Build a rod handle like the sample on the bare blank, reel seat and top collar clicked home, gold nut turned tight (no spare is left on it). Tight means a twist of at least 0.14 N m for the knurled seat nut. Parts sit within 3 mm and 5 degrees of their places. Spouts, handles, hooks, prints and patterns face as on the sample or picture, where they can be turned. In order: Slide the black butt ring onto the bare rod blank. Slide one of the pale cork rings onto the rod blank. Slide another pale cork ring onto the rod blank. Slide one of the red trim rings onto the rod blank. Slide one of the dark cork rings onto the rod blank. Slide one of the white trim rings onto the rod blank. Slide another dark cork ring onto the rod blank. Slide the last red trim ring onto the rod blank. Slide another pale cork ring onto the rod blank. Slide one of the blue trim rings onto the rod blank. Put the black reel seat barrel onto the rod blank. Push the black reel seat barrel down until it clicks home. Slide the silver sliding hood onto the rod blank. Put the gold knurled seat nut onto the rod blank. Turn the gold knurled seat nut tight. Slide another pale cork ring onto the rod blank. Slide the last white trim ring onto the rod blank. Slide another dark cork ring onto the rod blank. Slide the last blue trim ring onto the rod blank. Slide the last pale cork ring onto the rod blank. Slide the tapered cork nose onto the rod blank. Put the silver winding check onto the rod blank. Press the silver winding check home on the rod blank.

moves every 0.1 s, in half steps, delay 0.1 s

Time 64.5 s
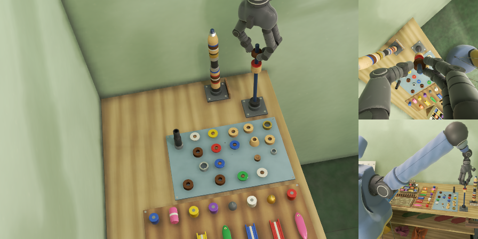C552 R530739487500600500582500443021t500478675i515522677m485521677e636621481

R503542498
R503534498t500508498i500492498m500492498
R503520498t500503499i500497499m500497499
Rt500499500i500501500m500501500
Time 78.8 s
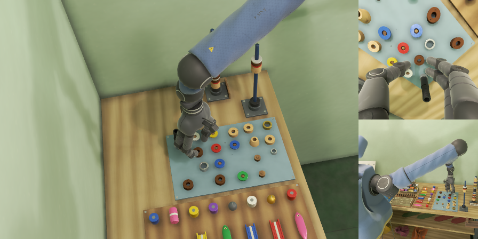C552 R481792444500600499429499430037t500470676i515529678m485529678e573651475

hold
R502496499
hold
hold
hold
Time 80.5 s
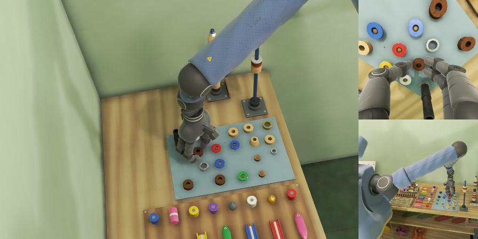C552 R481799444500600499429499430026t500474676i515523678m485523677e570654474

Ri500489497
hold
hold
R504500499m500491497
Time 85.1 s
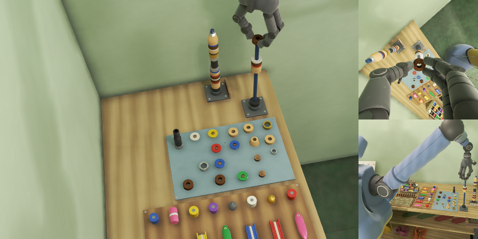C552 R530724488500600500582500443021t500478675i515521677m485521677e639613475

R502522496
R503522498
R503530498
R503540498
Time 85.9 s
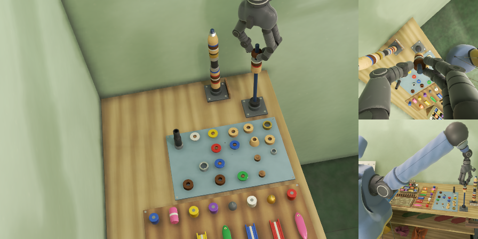C552 R530738487500600500582500443021t500478675i515521677m485521677e636620480

R503520498t500503499i500497499m500498499
R503508498t500499500i500501500m500501500
Rt500498500i500502500m500502500
Rt500497500i500504500m500503500
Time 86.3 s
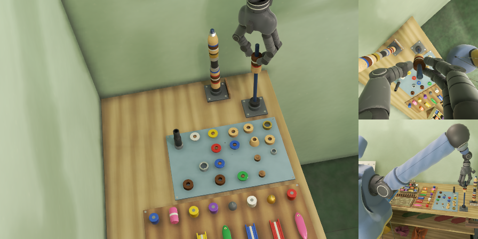C552 R530742487500600500582500443024t500476675i515523677m485523677e636622482

Rt500496500i500504500m500504500
Rm500504500
Ri500503500
Rt500498501i500502501m500503501
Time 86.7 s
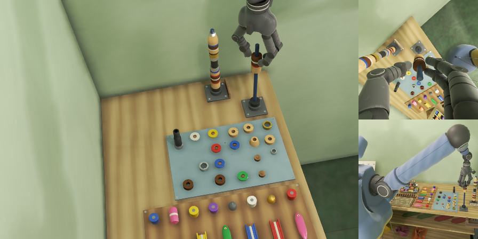C552 R530742487500600500582500443031t500472676i515526677m485526677e636622482

Rt500498501i500502501
Rt500498501m500502501
Rt500498500i500501500
hold
R502494499t500499500
R500476497
R496460488
R476472460
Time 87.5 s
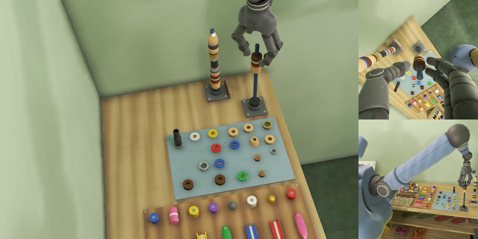C552 R530739487500600500582500443037t500469676i515529678m485529678e636620480

R459494438500504500500
R460512442500518500500
R472520461500530500500
R479524470498536501500
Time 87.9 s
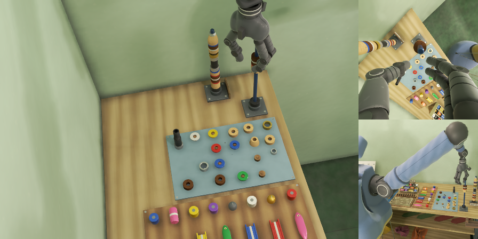C552 R523738477500600500579500438037t500469676i515529678m485529678e629620479

R481526472498538501500
R481528472498538501500
R481532472498538501500
R483534475500538500500
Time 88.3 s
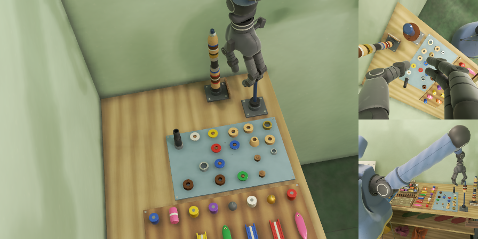C552 R517746471500600499556499417037t500469676i515529678m485529678e621627483

R483532475501538502500
R483532475500538503500
R484532477498538501500
R483530478500538500500
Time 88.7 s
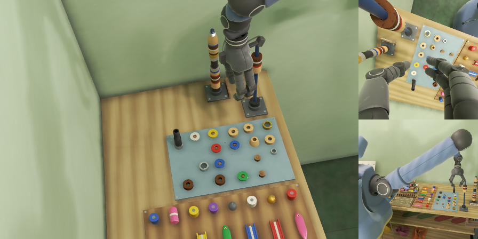C552 R514753466500600499533499406037t500469676i515529678m485529678e617631484

R483532475500538500500
R483532475498538501500
R483532475498538501500
R484532477501538502500
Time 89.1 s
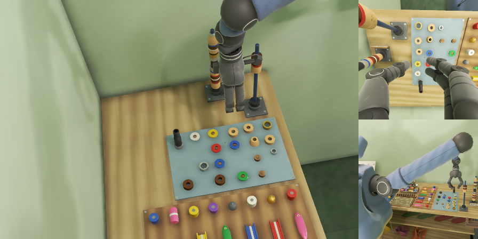C552 R509761462500600499504499400037t500469676i515529678m485529678e610636485

R481530476501538502500
R481530476498536501500
R483532475498536501500
R483532475498538501500
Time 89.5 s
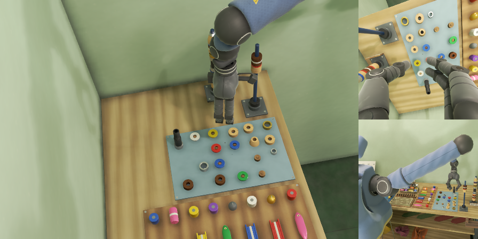C552 R505768457500600499476499403037t500469676i515529678m485529678e603640485

R483532475500538500500
R481532476501538502500
R481532476500538503500
R484536477498538501500
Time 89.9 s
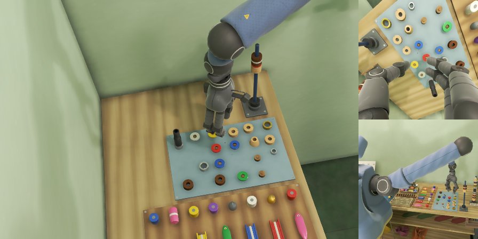C552 R501776452500600499450499414037t500469676i515529678m485529678e596643484

R484538477498536501500
R487538480500534500500
R490534485501528502500
R494532489500516503500
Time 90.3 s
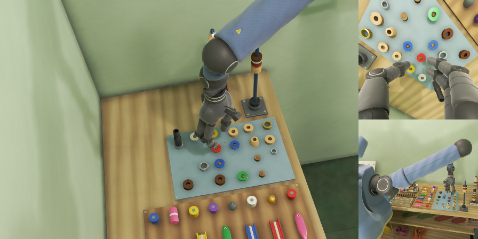C552 R497785447500600499428499431037t500469676i515529678m485529678e588648483

R499530493
R500518497
hold
hold
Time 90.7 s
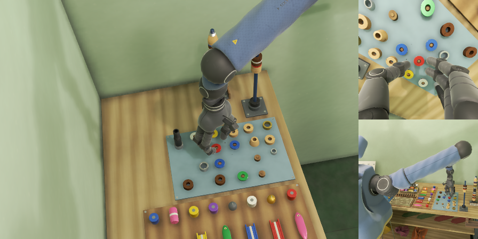C552 R496792446499600499423499436037t500469676i515529678m485529678e585651483

hold
hold
hold
hold
R503508498
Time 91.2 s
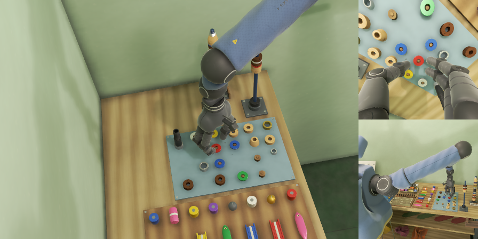C552 R495791446499600499423498436037t500469676i515529678m485529678e586651483

R504520499
R504526499
R503526498
R502522499
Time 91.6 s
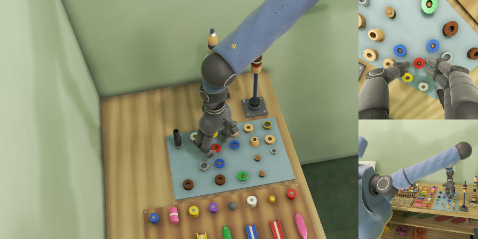C552 R496796446499600499423498436037t500469676i515529678m485529678e584653483

R502516499
hold
R502500499
Rt500507500i500492500m500492500
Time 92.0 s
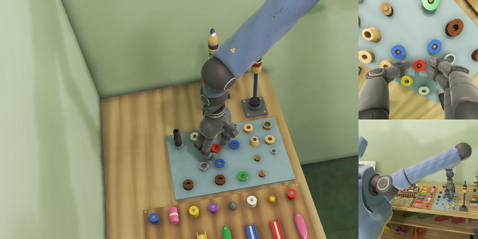C552 R496799446499600499423499436037t500469676i515529678m485529678e583654483

Rt500501500i500499500m500499500
Rt500505499i500496499m500496499
Rt500510497i500493498m500493498
Rt500514496i500490497m500490497
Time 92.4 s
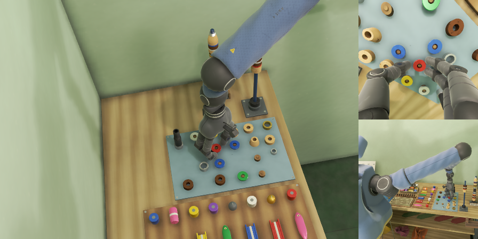C552 R496800446499600499423499436028t500474675i515524677m485524677e582654482

Rt500511497i500492498
Rt500509498i500493498m500493498
Rm500493498
Ri500492498
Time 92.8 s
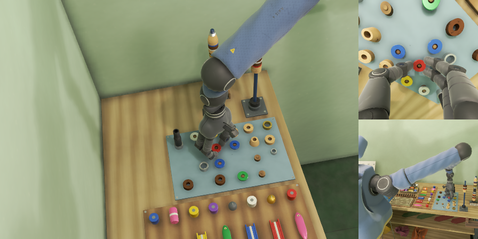C552 R496800446499600499423499436022t500477675i515522677m485521677e582654483

Rt500509497m500492498
hold
hold
R503478498
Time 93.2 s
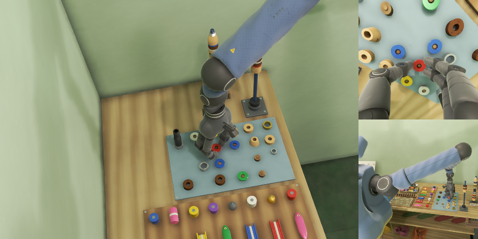C552 R496800446499600499423499436021t500477675i515522677m485521677e582654483

R504456499500498500500
R509440505500488500500
R516434513500476500500
R520434520500468500500
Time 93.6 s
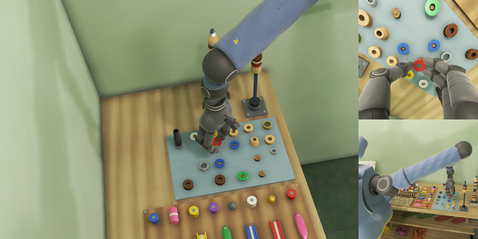C552 R497789448499600499429498429021t500477675i515522677m485521677e589650484

R523438525502464499500
R523442525502464499500
R524442524502464499500
R524440524502462499500
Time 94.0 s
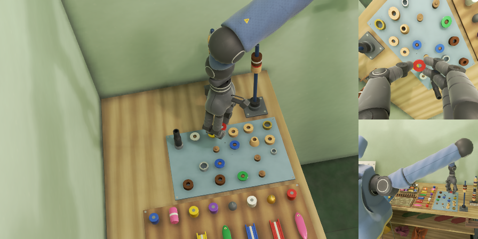C552 R502776454499600499451498413021t500477675i515522677m485521677e599644486

R524440524502462499500
R524440524502462499500
R524440524502462499500
R523440525502464499500
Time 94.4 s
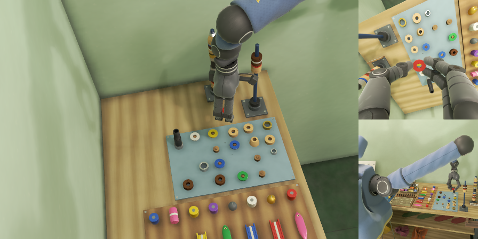C552 R506765459499600499475499403021t500477675i515522677m485521677e606640486

R524440524500464497500
R524440524502462499500
R523440525502462499500
R523440525502462499500
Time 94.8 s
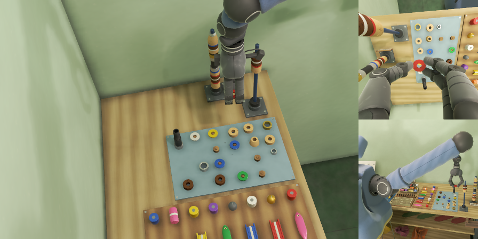C552 R512752465499600499506499400021t500477675i515522677m485521677e616632485

R524440524502462499500
R524440524500464500500
R524440524500464500500
R524442524502462499500
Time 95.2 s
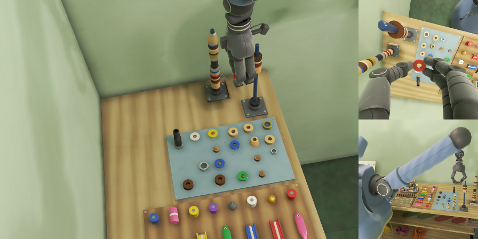C552 R517739471499600499534499406021t500477675i515522677m485521677e624625482

R524440524502462499500
R527442527502462499500e522458473
R528448529502464499500e523458471
R529456531502464499500
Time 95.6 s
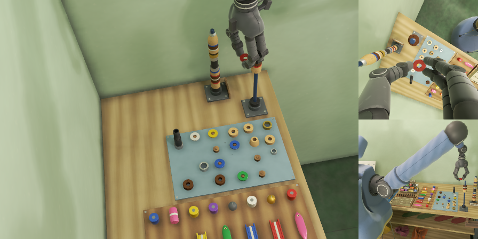C552 R521729477500600499556500417021t500477675i515522677m485521677e629619478

R532470534502464499500
R533484535500464500500
R530492532500468500500
R524496524502476499500
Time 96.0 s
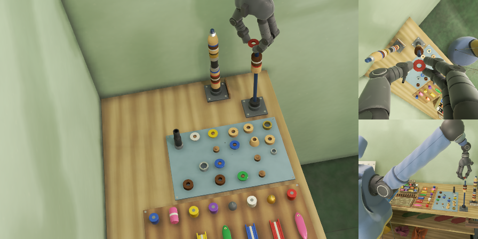C552 R528724484500600499576500435021t500477675i515522677m485521677e636613475

R516500513502484499500
R508500504
hold
hold
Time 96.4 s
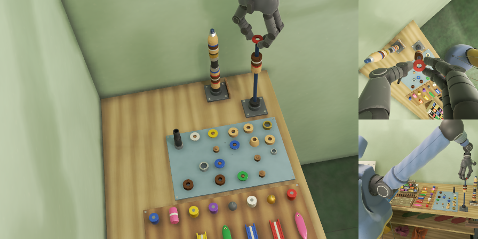C552 R530724487500600500582500443021t500477675i515522677m485521677e638612474

hold
R502508499
R500520497
R500522497
R503518498
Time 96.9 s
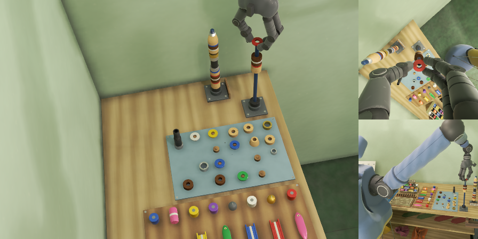C552 R530728487500600500582499443021t500477675i515522677m485521677e638613475

R503516498501500502500
R503520498
R503532498
R503542498
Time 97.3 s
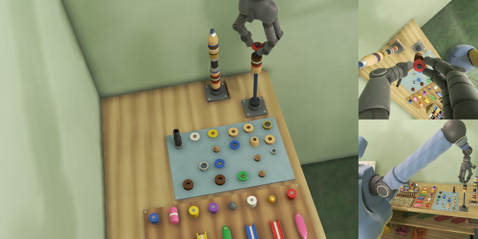C552 R530734487500600500582500443021t500477675i515522677m485521677e637617478

R502538499
R502524499t500507498i500494499m500494499
R503510498t500502499i500498499m500498499
Rt500499500i500501500m500501500
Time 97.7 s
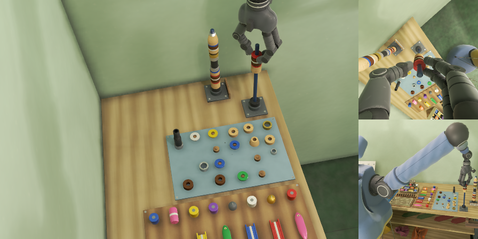C552 R530740487500600500582500443021t500478675i515522677m485521677e636620480

Rt500498500i500502500m500502500
Rt500497500i500503500m500504500
Rt500496500i500504500m500504500
hold
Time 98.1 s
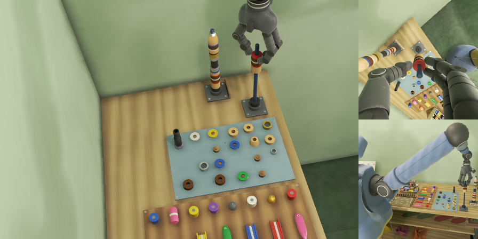C552 R530740488500600500582500443027t500474675i515524677m485524677e636621481

Rm500503500
Rt500498500i500502500m500503500
Rt500498501i500502501m500503501
Rt500498501
Ri500502501
Ri500501500
R500494497t500499500
R499478496
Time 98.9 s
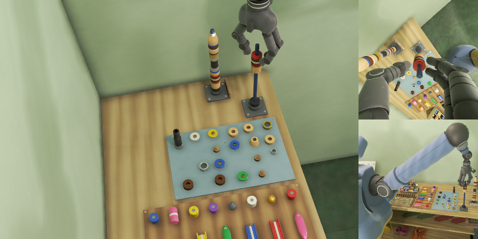C552 R530740487500600500582500443037t500470676i515529678m485529678e636620481

R497462490
R482468461
R467488435500498500500
R467506435500484500500
